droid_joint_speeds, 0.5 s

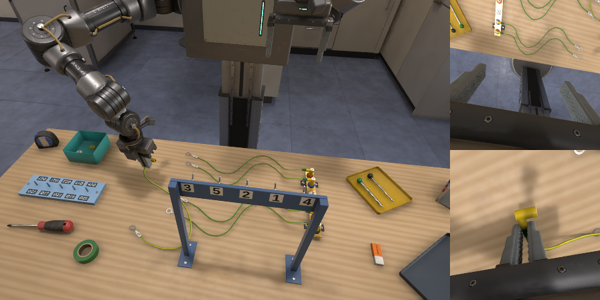R joints 83 38 -113 106 -64 -4 -16, 431 -255 61, -13 7 -99, 13 99 6, 9. L joints 142 30 -100 134 -68 43 -161, 346 174 454, 0 0 -100, 0 -100 0, 110. Torso joints 861. Camera 987 129 736, -70 -13 -70, -19 98 0

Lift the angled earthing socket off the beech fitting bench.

[0.13, 0.10, 0.29, 0.05, 0.00, 0.62, 0.99, 1.00, -0.20, -0.08, -0.05, 0.15, 0.05, -0.46, 0.52, 0.62, -0.002]
